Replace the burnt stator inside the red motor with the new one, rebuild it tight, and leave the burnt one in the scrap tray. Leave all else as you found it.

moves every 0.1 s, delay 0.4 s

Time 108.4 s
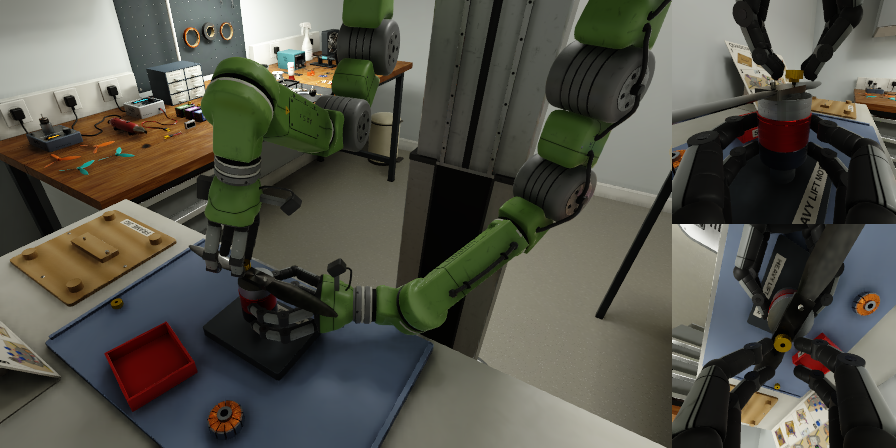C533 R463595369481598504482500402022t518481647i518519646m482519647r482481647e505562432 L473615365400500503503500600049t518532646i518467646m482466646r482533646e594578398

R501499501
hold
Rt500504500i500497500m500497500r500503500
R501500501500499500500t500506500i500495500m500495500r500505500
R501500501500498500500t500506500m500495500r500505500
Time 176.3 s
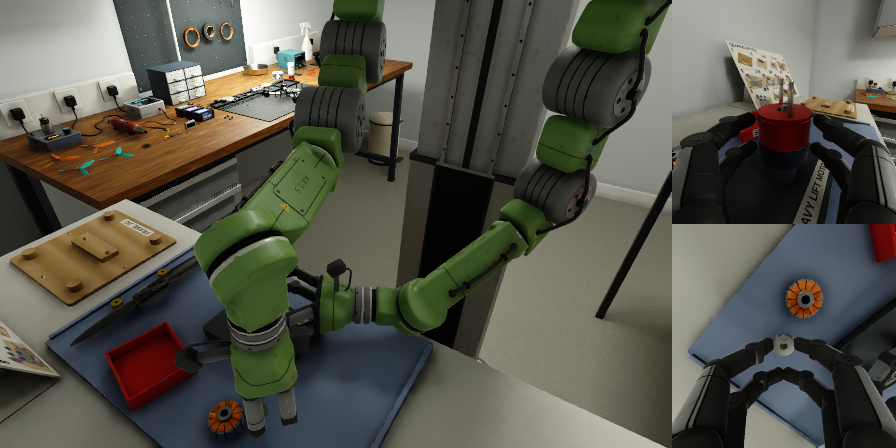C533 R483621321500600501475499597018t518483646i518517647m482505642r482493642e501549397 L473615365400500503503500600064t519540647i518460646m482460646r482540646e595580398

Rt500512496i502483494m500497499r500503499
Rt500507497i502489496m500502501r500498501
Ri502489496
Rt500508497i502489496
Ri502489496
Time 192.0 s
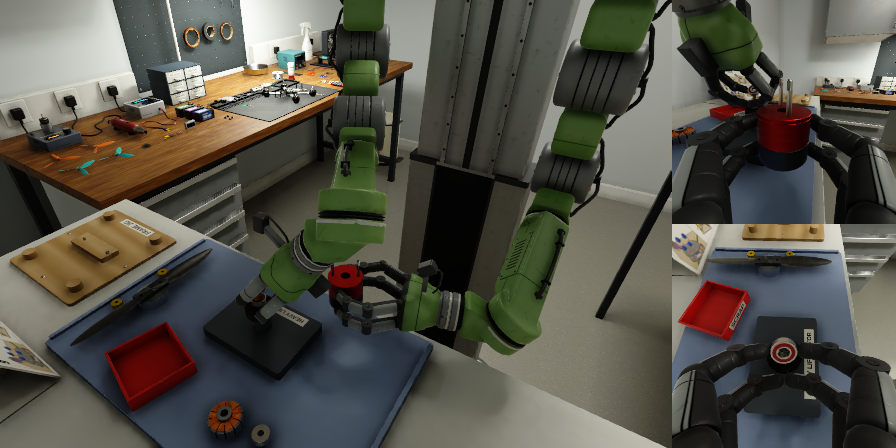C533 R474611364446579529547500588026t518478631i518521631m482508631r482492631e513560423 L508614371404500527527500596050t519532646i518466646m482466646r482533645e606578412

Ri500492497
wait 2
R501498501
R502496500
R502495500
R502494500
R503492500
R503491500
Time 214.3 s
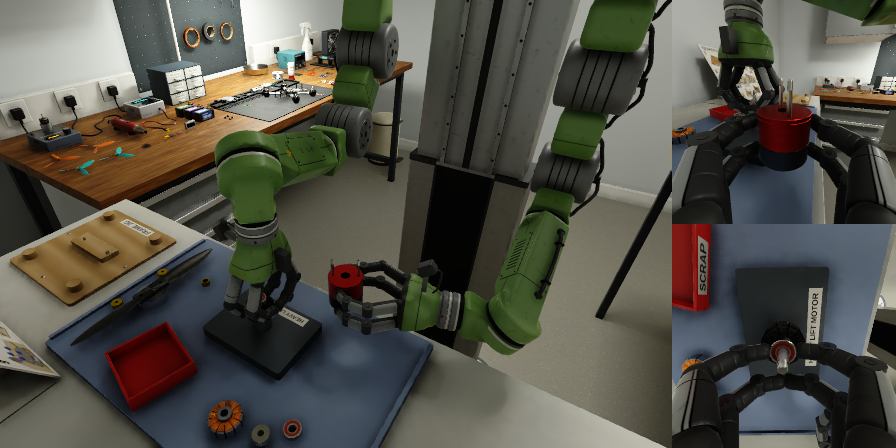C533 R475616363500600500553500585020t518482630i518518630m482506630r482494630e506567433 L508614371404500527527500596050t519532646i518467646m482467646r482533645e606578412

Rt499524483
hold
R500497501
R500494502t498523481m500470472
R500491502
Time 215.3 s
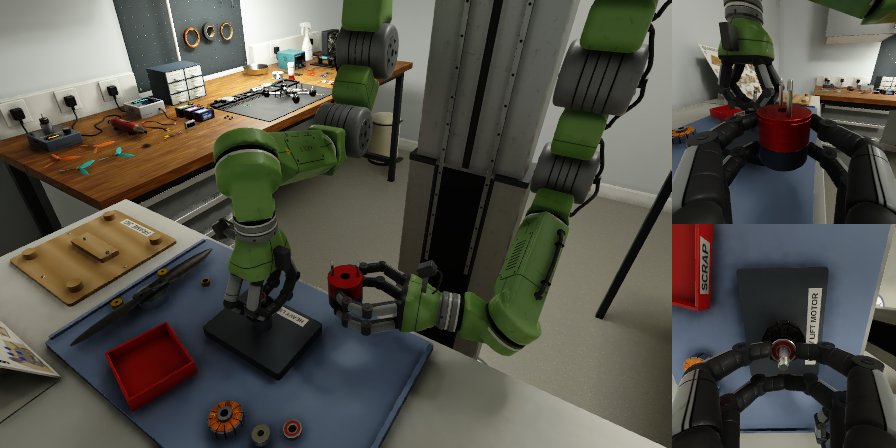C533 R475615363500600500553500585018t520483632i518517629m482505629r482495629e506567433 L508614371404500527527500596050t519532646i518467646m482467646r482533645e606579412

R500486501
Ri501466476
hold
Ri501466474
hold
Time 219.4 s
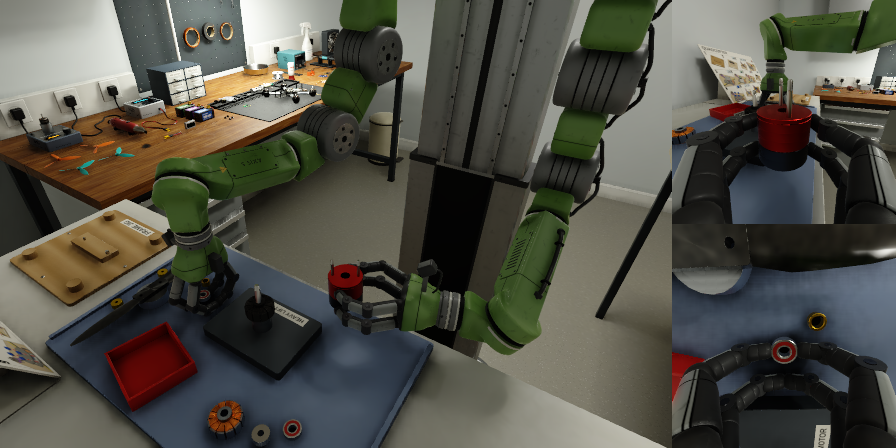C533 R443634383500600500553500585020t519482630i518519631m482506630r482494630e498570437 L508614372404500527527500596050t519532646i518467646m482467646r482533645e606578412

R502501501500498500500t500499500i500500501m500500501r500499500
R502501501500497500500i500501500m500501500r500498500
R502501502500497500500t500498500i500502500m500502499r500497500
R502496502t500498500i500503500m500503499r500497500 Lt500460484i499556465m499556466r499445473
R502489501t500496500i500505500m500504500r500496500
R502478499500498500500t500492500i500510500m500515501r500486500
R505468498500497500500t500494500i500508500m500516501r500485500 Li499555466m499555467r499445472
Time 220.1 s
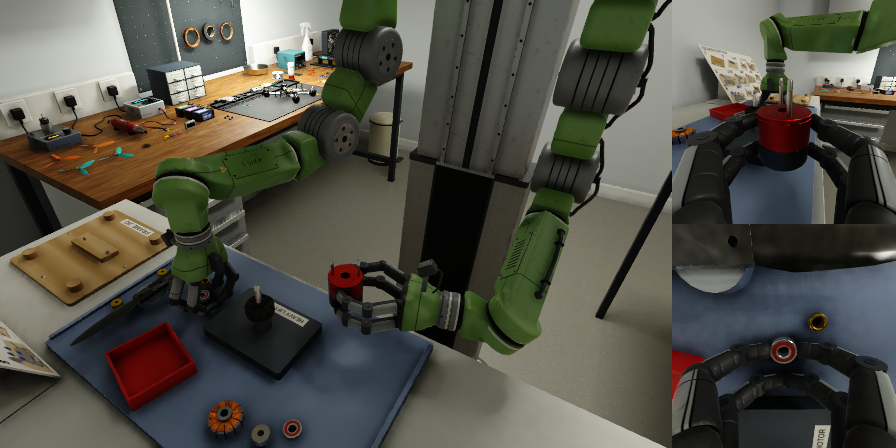C533 R443634383500600500552500586022t519481631i518519631m482506631r482493631e499570437 L508614371404500527527500596050t519532646i518467646m482467646r482533645e606578412

R509459496500495500500t500498500i500504500
R512453493500492500500i500499500
R515453490500490499500i500497500
R516457489500489499500i500497500
R515467491501490499500
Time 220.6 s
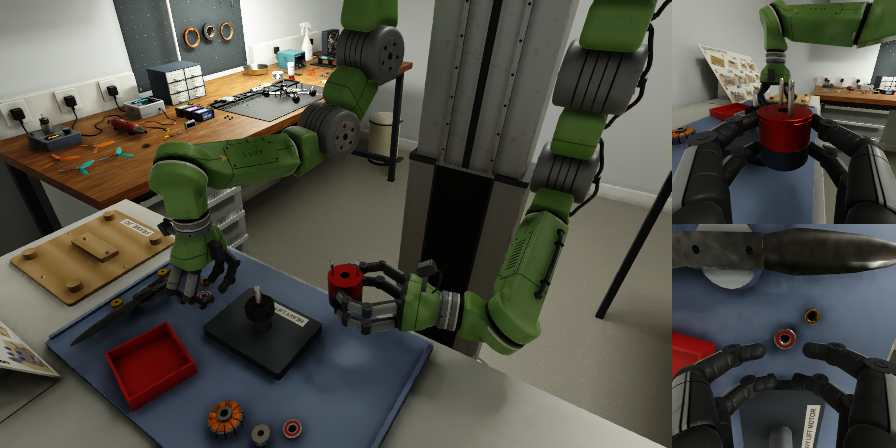C533 R444626383499600500548500588038t519474631i518528631m482519631r482481631e499568438 L508614371404500527527500596050t519533646i518467645m482467645r482534646e606578412

R512478493501492499500
R508489496500495500500i500499500
hold
hold
hold
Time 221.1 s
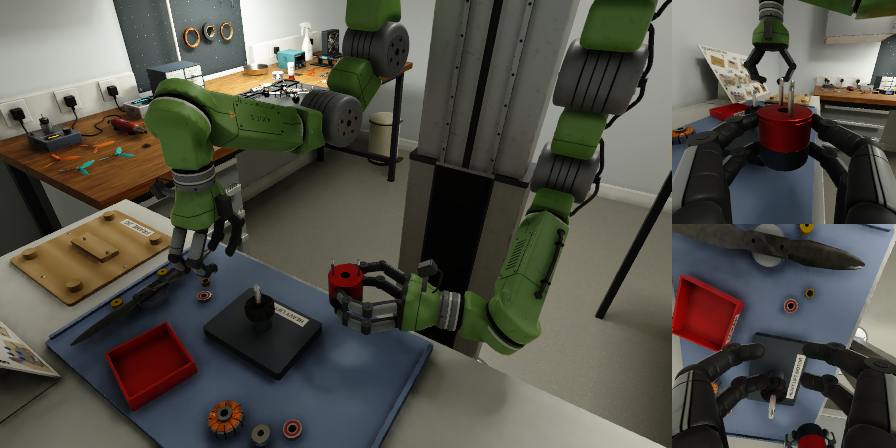C533 R451604378499600500532501595035t519474630i518526631m482525631r482475631e500561435 L508614371404500527527500596050t519533646i518467645m482467645r482534646e606578412

Rt500498503i500503503m500503503r500496503
Rt500487511i500515512m500515512r500484512
Rt500468517i500533517m500533517r500466517
Rt500458512i500542512m500542512r500458512
Ri500529505m500530505r500471505
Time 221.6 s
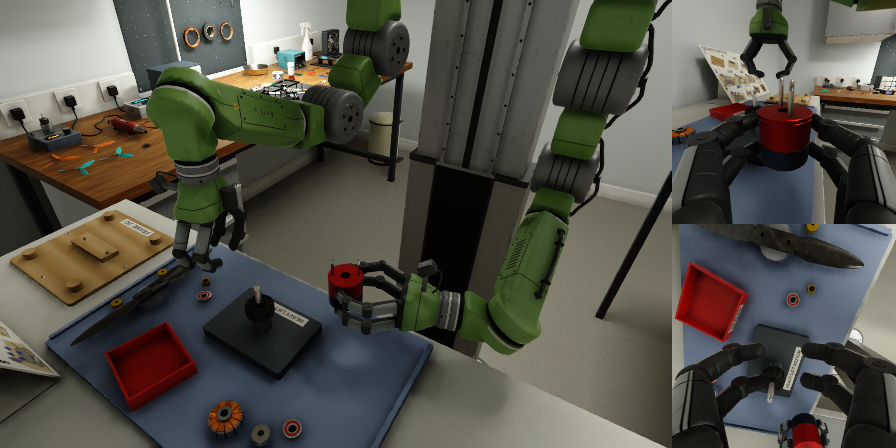C533 R453601377500600500528501596035t519474631i518525631m482525631r482475631e500560435 L508614371404500527527500596050t519533646i518467645m482467645r482534646e606578412

Rt499482499i500518499m500518499r500482499
Rr500493499
hold
Rt500501500i500499500m500500499r500501500
R503497499500498500500t500511500i500493500m500494500r500507500
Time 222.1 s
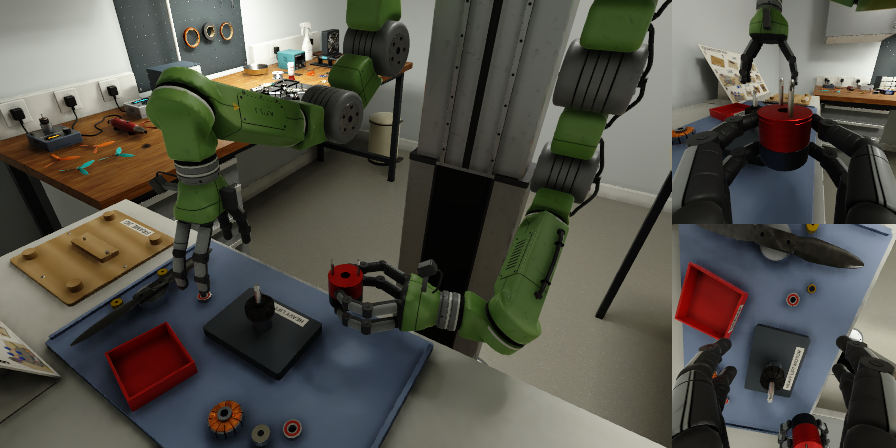C533 R453601377500600500528501596122t519431647i518569648m482569648r482431648e500560435 L508614371404500527527500596050t519533646i518467645m482467645r482534646e606578412

R506493497500496500500t500513500i500488500m500489500r500512500
R509493496500494500500t500511500i500489500m500488500r500511500
R510495495500492500500t500507499i500489499m500489499r500510499
R511496494500491500500t500505500i500489500m500489500r500511500
R512497493500491500500t500504500i500489500m500489500r500511500
R512499493500491500500t500505500i500488500m500488500r500512500
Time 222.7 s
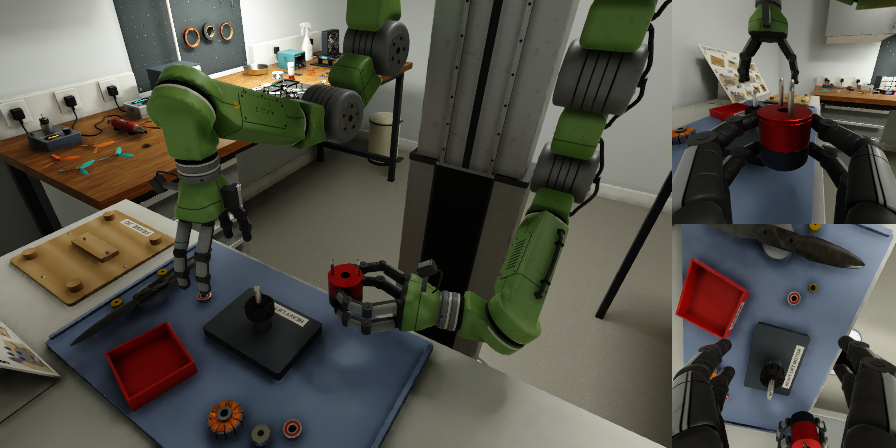C533 R454600376500600500525500597115t518436647i518567647m482567647r482433647e500559435 L508614371404500527527500596050t519533646i518467645m482467645r482534646e606578412

R512499494500491499500t500506500i500489500m500489500r500511500
R511500494500491499500t500508500i500489500m500488500r500511500
R511501494500491500500t500508500i500488500m500488500r500512500
R512501494499491500500t500509500i500488500m500488500r500512500 Lt500459483i499554467m499554468r499444472
R512501494499491500500t500509500i500489500m500489500r500511500
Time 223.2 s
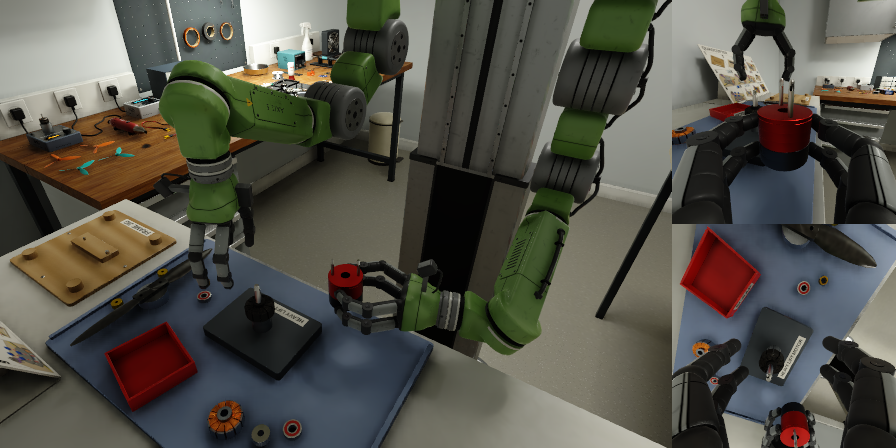C533 R460598373499600500509500600088t518445647i518550647m482550647r482450647e502558434 L508614371404500527527500596050t519533646i518467645m482467645r482534646e606578412

R511502494500492500500t500509500i500495500m500495500r500505500
R511503494500492500500t500511500i500496500m500496500r500505500
R511504494500492500500t500501500
R510505494500492500500t500503499i500491498m500491498r500509498
R508508496500494500500t500503500i500499500m500499500r500501500
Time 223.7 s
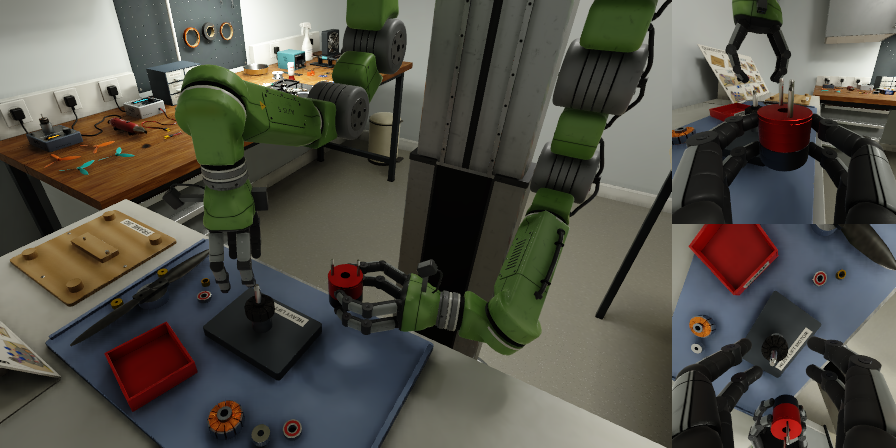C533 R466599369500600500492500600059t518458647i518533647m482533647r482467647e503558434 L508614371404500527527500596050t519533646i518467645m482467645r482534646e606578412

R504513499499497500500t500505500r500499500
R502518500499499500500t500505501
R501521500t500501500i500498500m500498500r500501500
R501521501t500502500i500501500m500501500r500499500
R501521501
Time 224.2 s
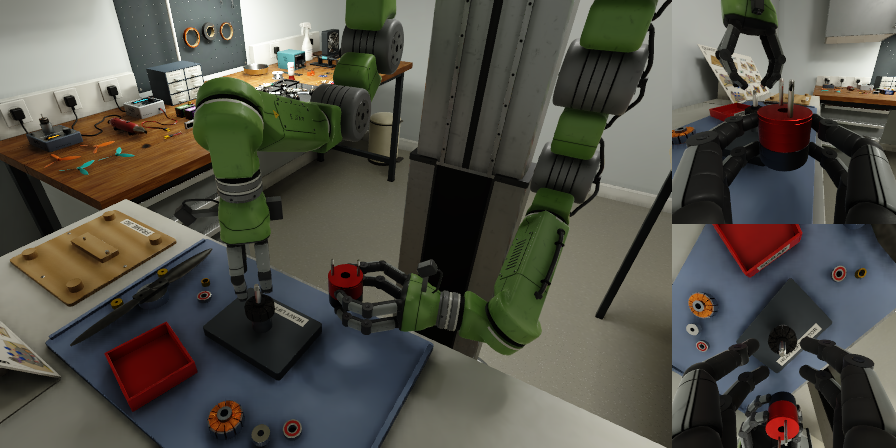C533 R471602366500600500479500598043t518466646i518525646m482525646r482475646e505559433 L508614371404500527527500596050t519533646i518467645m482467645r482534646e606578412

R501517501
R500512501
R500506501
hold
hold
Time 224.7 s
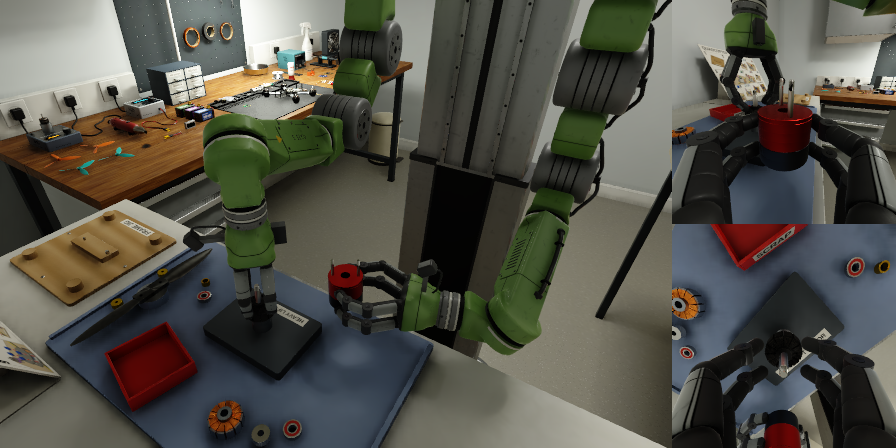C533 R472613366500600500478500597041t518471647i518528647m482528647r482472647e505563434 L508614371404500527527500596050t519533646i518467645m482467645r482534646e606578412

Rt500501500i500499500m500499500r500501500
R501498500t500505500i500495500m500495500r500505500
Rt500505500
Rt500505500i500495500m500495500r500505500
Rt500505500i500499500m500495500r500505500
Rt500500499m500499500r500505500
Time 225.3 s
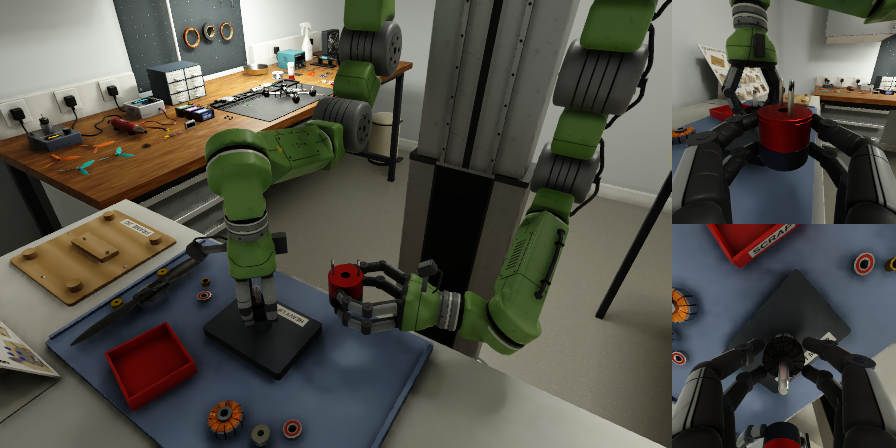C533 R471617366500600500478500597041t518471647i518529647m482529647r482472647e506565434 L508614371404500527527500596050t519533646i518467645m482467645r482534646e606578412

Rt500505498i500492498m500493498r500506498
Rt500516494i500476491m500477491r500521492
Rt500522492i500469487m500470487r500528488 Lt500459482i499555467m499554468r499444471
Rr500527488
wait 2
R500498501
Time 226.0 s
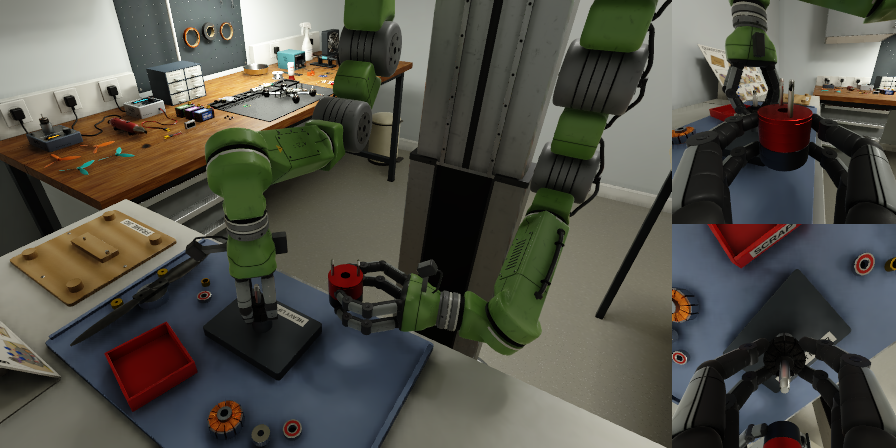C533 R472617365500600500478500597030t518478646i518524646m482522646r482479646e506565434 L508614371404500527527500596050t519533646i518467645m482467645r482534646e606578412

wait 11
Rt499523490i501466484m501468484r501532484
Rt499525488i501463481m501464481r501535481
Rt499526487i501462480m501463480r501536480
Ri501462480m501463480r501536480
Rt499526488i501462480r501536480
Ri501462480m501463480r501536480
hold
hold
R500492501
R500485501
R501480501500500500500
R501479501
R501475501
R500475501
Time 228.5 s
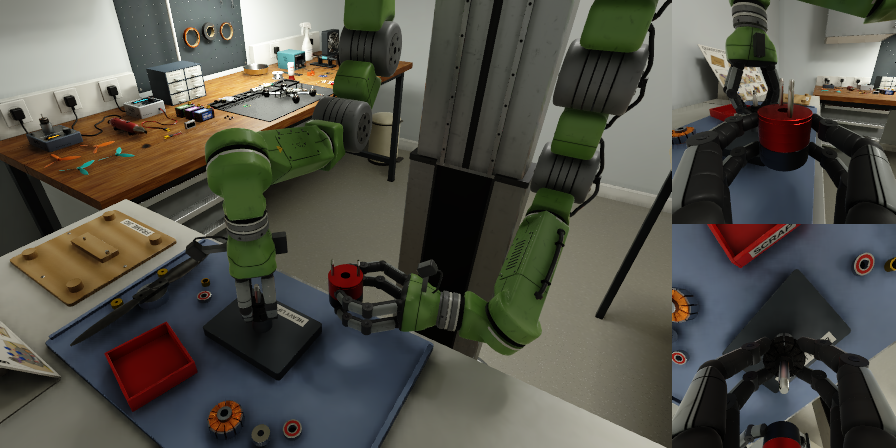C533 R472617366500600500478500597026t519480646i518522646m482521646r482480646e506565434 L508614371404500527527500596050t519533646i518467645m482467645r482534646e606578412

R500478501i501462480m501463480r501536480
R501483501i501462480m501463480r501536480
R501484501i501462480m501463480r501536480
R501486501i501462480m501463480r501536480
R501491501i501462480m501463480r501536480
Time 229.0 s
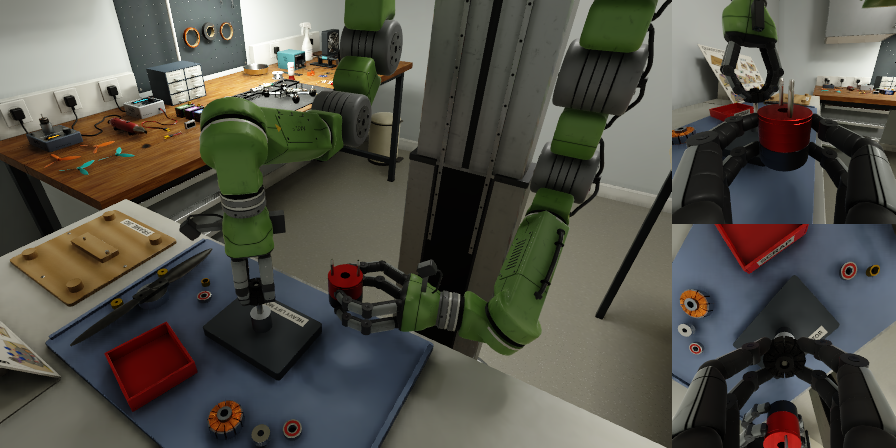C533 R471606365500600499478501597026t519480646i518522646m482521646r482480646e505561433 L508614371404500527527500596050t519533646i518467645m482467645r482534646e606578412

Ri501462480m501463480r501536480
Ri502462480m502463480r502536480
Ri502462480m502463480r502536480
R499499500500499500500i502462480m502463480r502536480
R492498497500497500500i502462480m502463481r502536481
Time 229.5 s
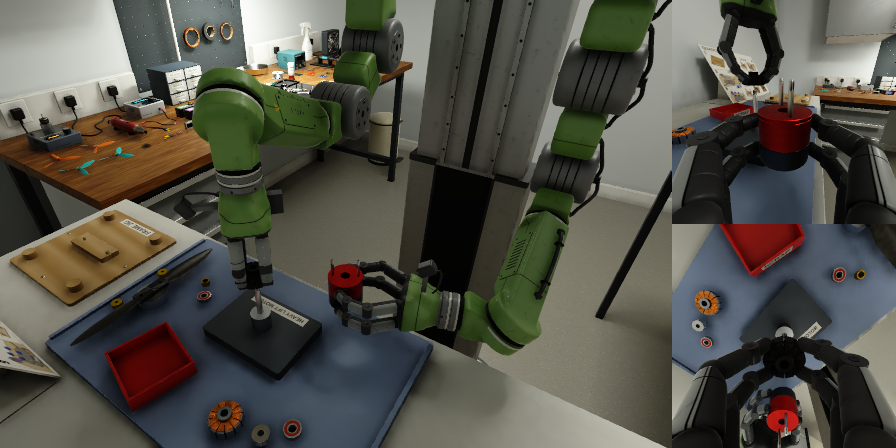C533 R471598365500600500478500597026t519480646i518522646m482521646r482480645e505557432 L508614371404500527527500596050t519533646i518467645m482467645r482534646e606578412

R483498494500494500500i502462480m502463481r502536481
R471503488500489500500i502462480m502463481r502536481
R461509484500485500500t498525488i502462479m502463480r502536480
R455513482500484500500i502462479m502463480r502536480 Li499555468m499554469r499444471
R454516481499483501500i502462480m502463480r502536480
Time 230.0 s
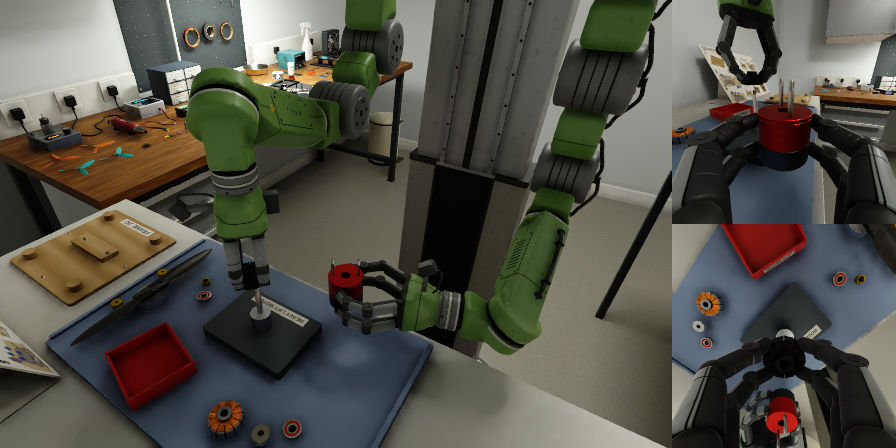C533 R469598364500600500474500597026t519480646i518522646m482521646r482480645e504556431 L508614372404500527527500596050t519533646i518467645m482467645r482534646e606578412

R455519482499483501500i502462480m502463480r502536480
R457521483499484501500i502462480m502463480r502536480
R461524484498485501500i502462480m502463480r502536480
R467526487498487501500i502462480m502463480r502536480
R480526492499492501500i502462480m502463480r502536480
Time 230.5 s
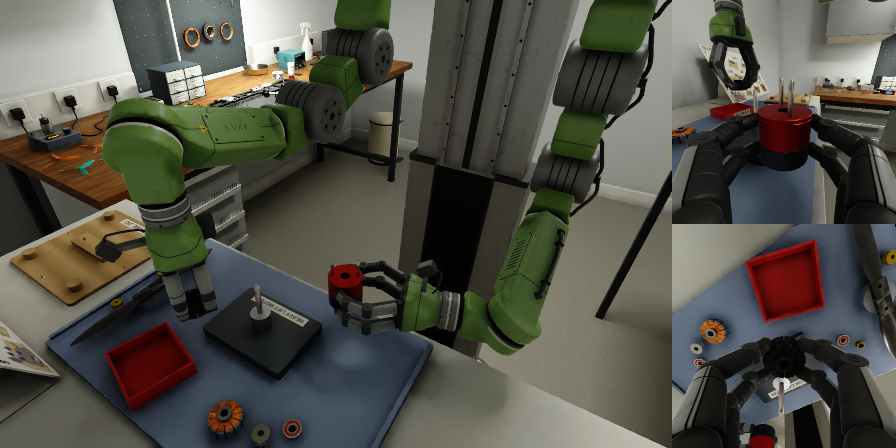C533 R447605354501600501449499586026t519480646i518522646m482521646r482480645e492553418 L508614371404500527527500596050t519533646i518467645m482467645r482534646e606578412

R492524497i502462480m502463480r502536480
R499522500i502462480m502463480r502536480
R501519501i502462480m502463480r502536480
R502515501i502462480m502463480r502536480
R501510501i502462480m502463480r502536480
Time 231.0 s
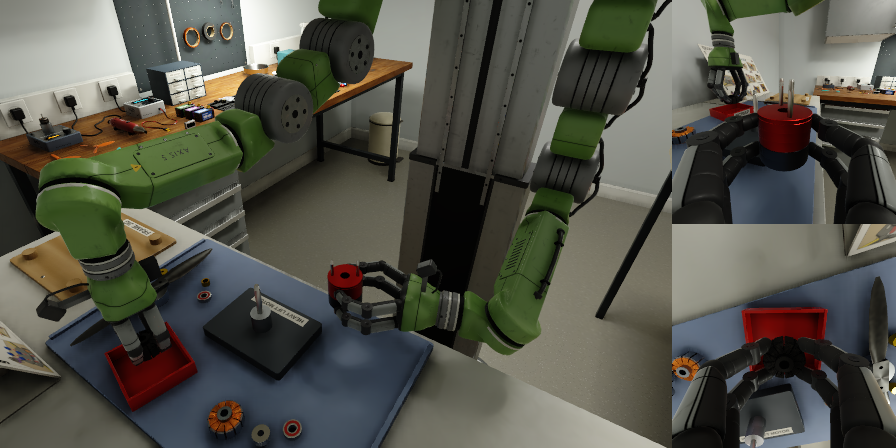C533 R431620347501600501432500573026t519480646i518522646m482521646r482480645e479548407 L508614371404500527527500596050t519533646i518467645m482467645r482534646e606578412

Ri502462480m502463480r502536480
Ri503462480m503463480r502536480
Ri503462480m503463480r503536480
Ri503462480m503463480r503536480
R501495501i503462480m503463480r503536480
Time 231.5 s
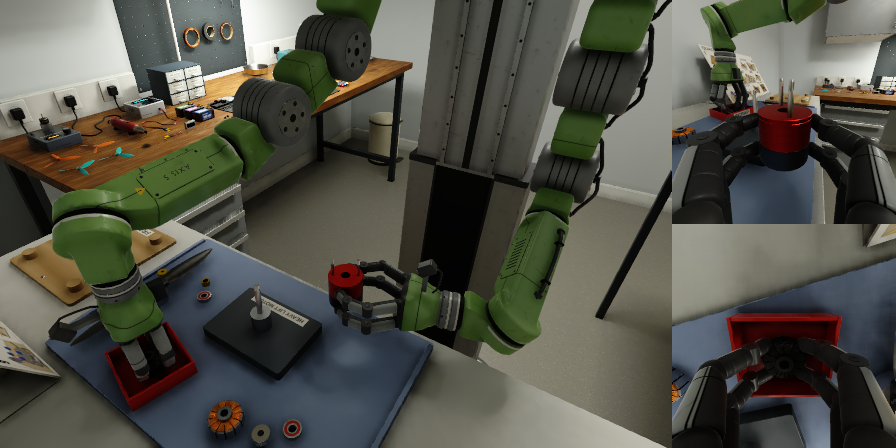C533 R430628347500600500432500573026t519480645i518522646m482521646r482480645e478549406 L508614372404500527527500596050t519533646i518467645m482467645r482534646e606578412

Ri503462480m503463480r503536480
Ri503462480m503463480r503536480
Ri503462480m503463480r503536480
Ri503462480m503463480r503536480
Rt499524490i503464482m503465482r503535482
R501503501t499512496i502481493m502482493r501518493
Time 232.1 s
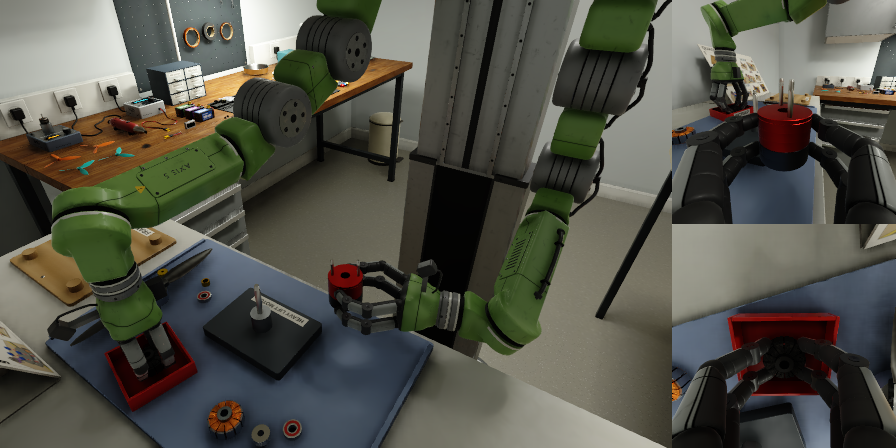C533 R430627347500600500432500573026t519480645i518522646m482521646r482480645e478550406 L508614371404500527527500596050t519533646i518467645m482467645r482534646e606578412

R501505500500501500500t500499500i500499500m500499500r500501500
R502503500500503500500i500501500m500501500r500499500
R503503501500503500500t500499500i500501500m500501500r500499500
R502499502500502500500t500499500i500501500m500501500r500499500
R501492502t500497500i500502500m500502500r500498500
R501487501t500497500i500502500m500503500r500497500
R501484501i500502499
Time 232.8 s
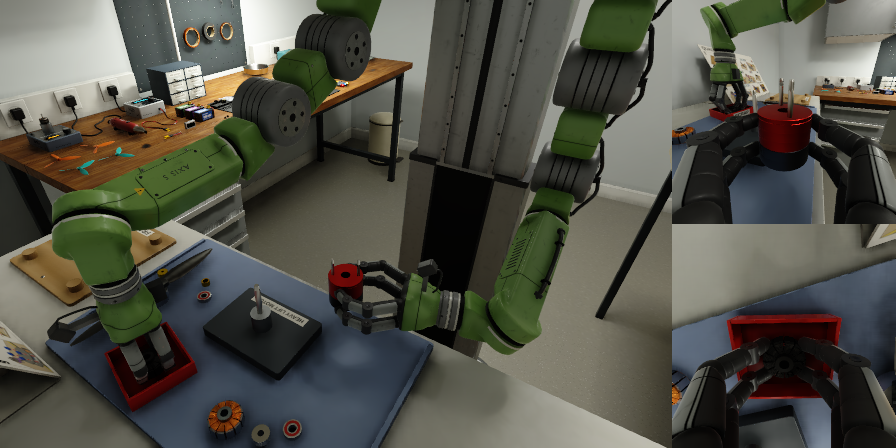C533 R430628347500600500433500574030t520478646i518524646m482522646r482478646e477549406 L508614372404500527527500596050t519533646i518467645m482467645r482534646e606578412

R508484497500506500500i500501500
R517485490500514500500t499499500m500501500r500498500
R528487482500524500500m500501500
R537489476500533500500t499499500m500501500r500498500
R542491473500538500500 Li499555468m499554469r499444470
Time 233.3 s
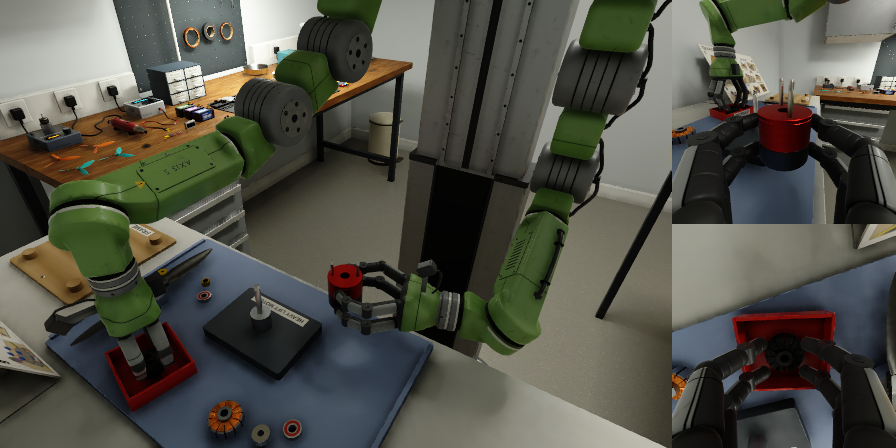C533 R431624347500600500434500576036t520474646i518527646m482526646r482475646e478550407 L508614371404500527527500596050t519533646i518467645m482467645r482534646e606578412

R544493472500539500500t500499500i500501500m500501500
R543496472500538499500
R540498474500536499500
R532501480500529500500
R522505487500520500500
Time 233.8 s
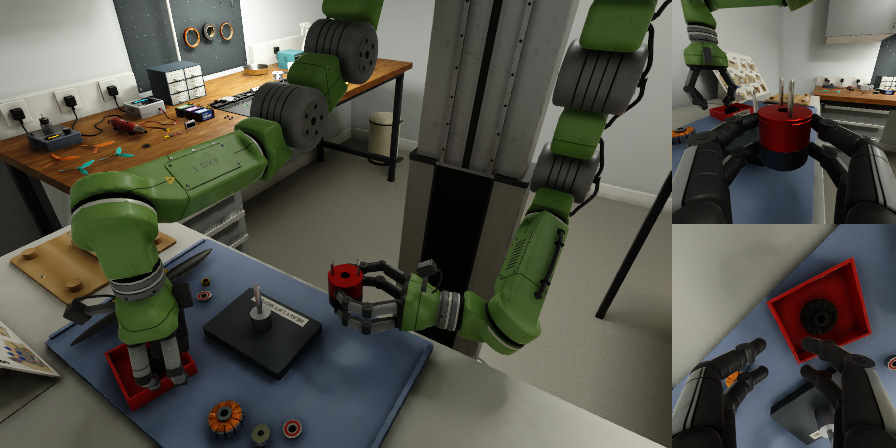C533 R446618337499600500477500597038t518473646i518527646m482527646r482473646e486550404 L508614371404500527527500596050t519533646i518467645m482467645r482534646e606578412

R512505493499511499500
R505501498499505499500
hold
hold
R499500502t500498500i500501500m500501500r500499500
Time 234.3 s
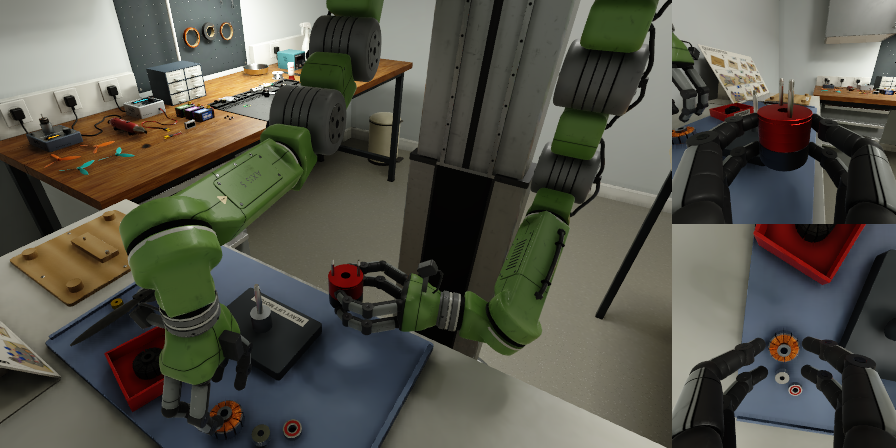C533 R465618325499600501534500594040t519472646i518528646m482528646r482472646e493549396 L508614371404500527527500596050t519533646i518467645m482467645r482534646e606578412

R499506503500499501500m500502500r500498500
R498513504
R499516504
R499516503
R500513502
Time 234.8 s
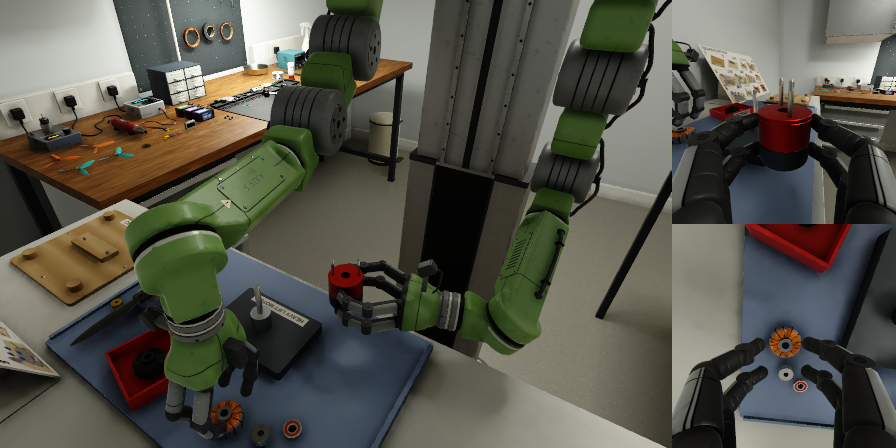C533 R466619324500600500538500593040t519472646i518528646m482528646r482472646e493549396 L508614371404500527527500596050t519533646i518467645m482467645r482534646e606578412

R501510501
hold
hold
hold
hold
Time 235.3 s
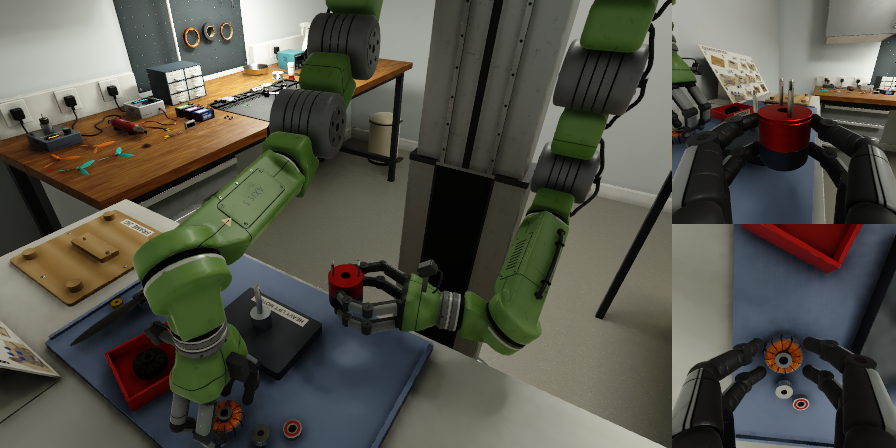C533 R465627325500600500537500593042t519470646i518529646m482530646r482470646e493550396 L508614371404500527527500596050t519533646i518467645m482467645r482534646e606578412

Rt500502500i500498500m500498500r500502500
Rt500504500i500495500m500495500r500504500
hold
Rt500504500i500495500m500495500r500504500
Rt500504500i500495500m500496500r500504500
Ri500501500m500495500r500504500
Rt500504500i500501500m500501500r500499500
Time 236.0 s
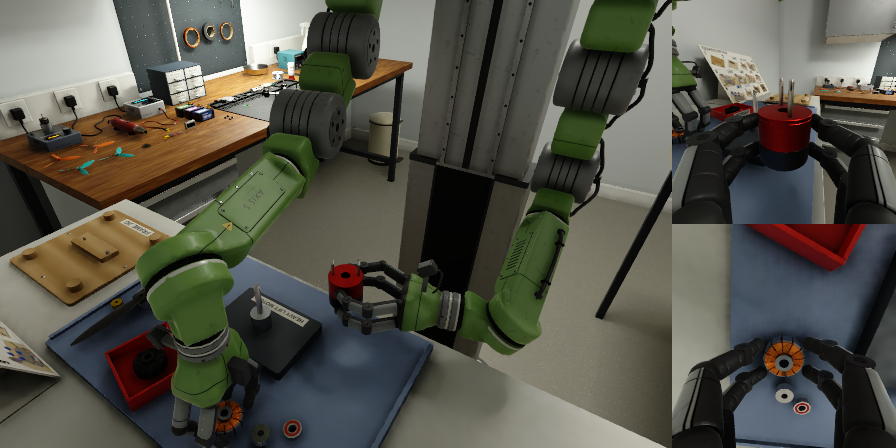C533 R465628325500600500537500593039t519472646i518527646m482528646r482472646e493550396 L508614371404500527527500596050t519533646i518467645m482467645r482534646e606578412

Rt500505499i500491498m500492498r500508498
Rt500514495i500475491m500477491r500523492
Rt500522491i500464483m500465484r500534485
Rt500522490m500466484r500533485
Rt499522490i500467484r500533484
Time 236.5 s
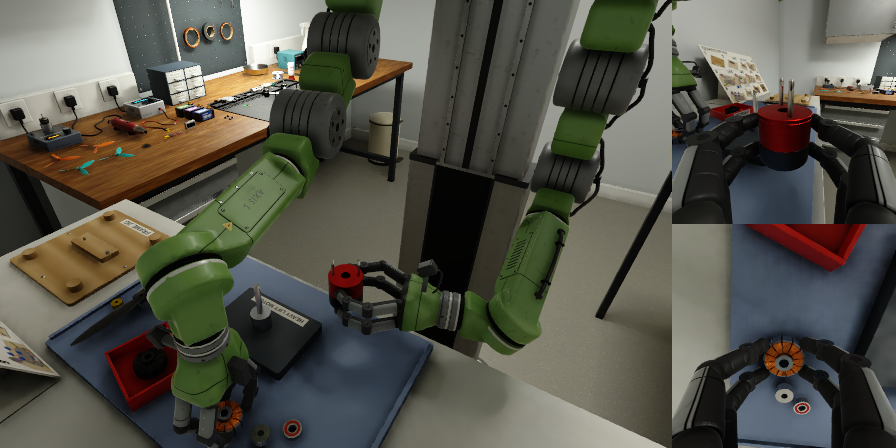C533 R465628325500600500537500593032t519477646i518525647m482524647r482475647e493550396 L508614371404500527527500596050t519533646i518467645m482467645r482534646e606578412

Rt499522490
Rt499523490i500466484m500467484r500534484
Ri500466483m500467483r500534483
Rt499523489i500465482m500466482r500535482
Rt498524489r500536482
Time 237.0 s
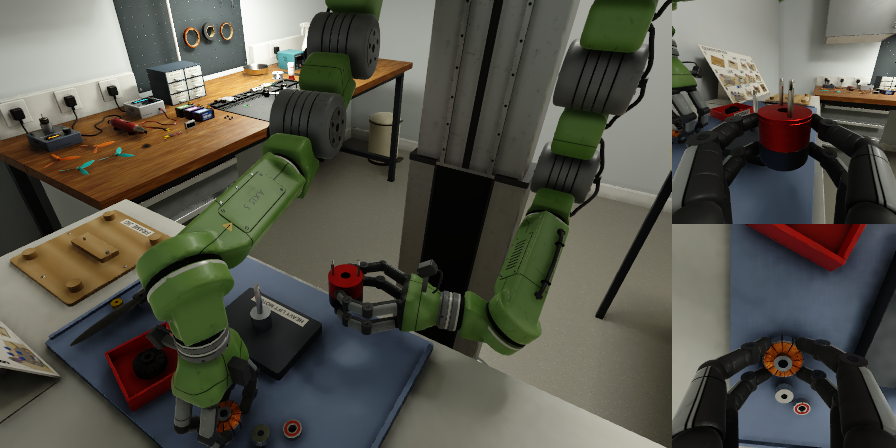C533 R465628325500600500537500593025t520479646i518520646m482520646r482478646e493550396 L508614371404500527527500596050t519533646i518467645m482467645r482534646e606578412

Ri500464481m500465481r500536481
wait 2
R500492502
R501485502
R501476506
R503470513
R504465523
R506464533
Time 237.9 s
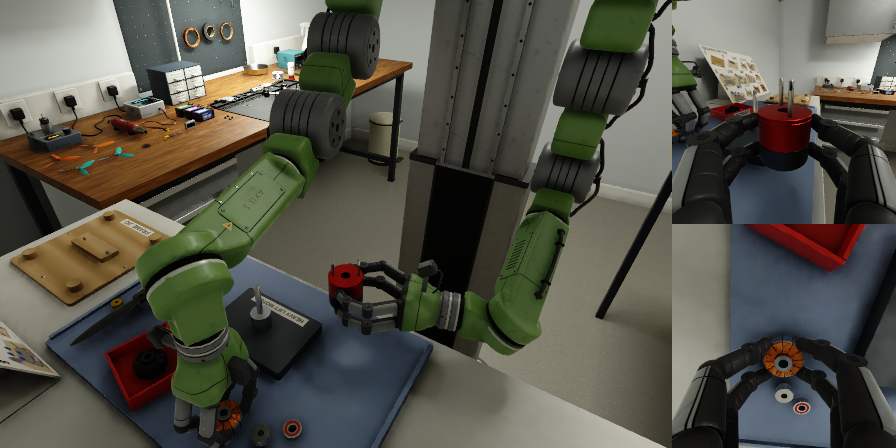C533 R465628325500600500537500593025t519480645i518520646m482520645r482478645e493551396 L508614371404500527527500596050t519533646i518467645m482467645r482534646e606578412

R507466540
R507469544
R508473546
R508477546
R508483545
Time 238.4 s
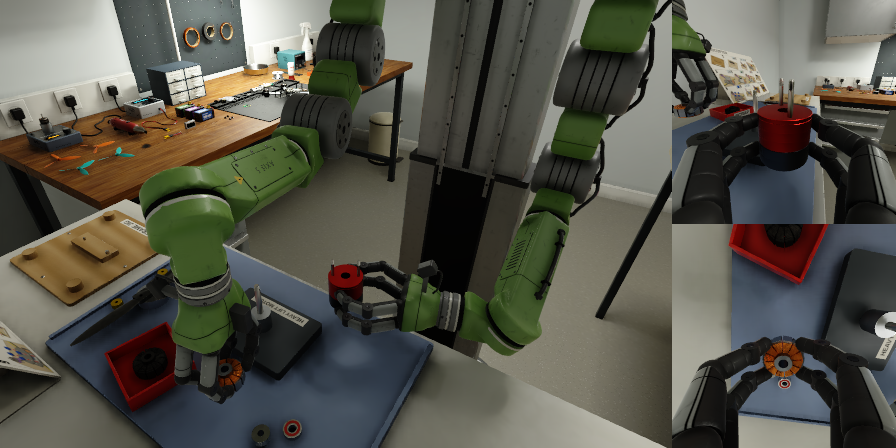C533 R467612334499600499537501593025t519480645i518520646m482520645r482478645e496555406 L508614371404500527527500596050t519533646i518467645m482467645r482534646e606578412

R507488540
R505496528
R503502516
R502504508 Lt500458481i499555469m499554470r499444469
hold
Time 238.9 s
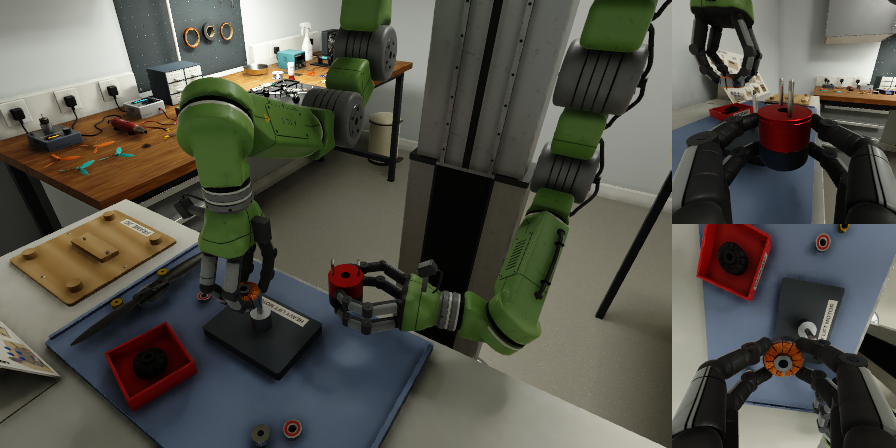C533 R470599355499600499537502593025t519480645i518520646m482520645r482478645e502558425 L508614371404500528528500596050t519533646i518467645m482467645r482534646e606578412

hold
hold
hold
Rt499525488i501464481m501465482r501536482
hold
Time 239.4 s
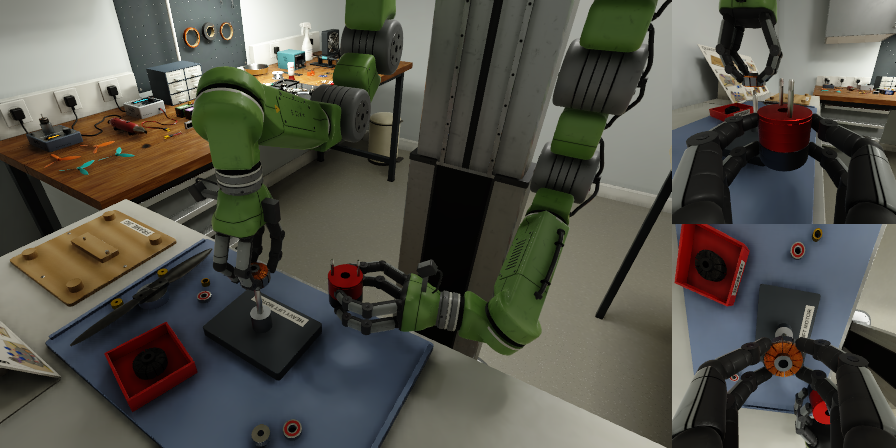C533 R471599366500600500537500593025t519480645i518520646m482520645r482478645e504558432 L508614371404500527527500596050t519533646i518467645m482467645r482534646e606578412

R501500500i501464481m501465482r501536482
Ri501464481m501465481r501536481
Ri501464481m501465481r501536481
Ri501464481m501465481r501536481
Ri501464481m501465481r501536481
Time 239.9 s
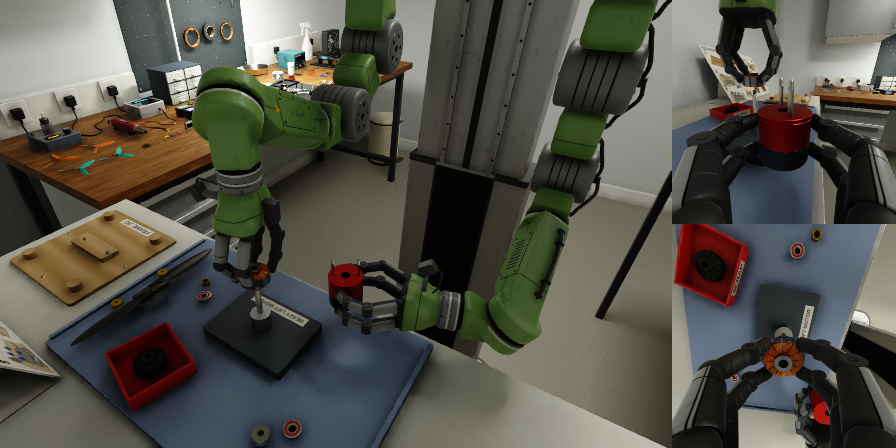C533 R471599366500600500537500593025t520480645i518520646m482520645r482478645e504558432 L508614372404500527527500596050t519533646i518467645m482467645r482534646e606578412

R500500502t498524488i502464481m502465481r502536481
R501503502i502464481m502465481r502536481
R501506501i502464481m502465481r502536481
R501507501i502464482m502465482r502536482
R501508501i502464482m502465482r502536482
R501511501i502464482m502465482r502536482
R501514501i502464481m502465481r502536481
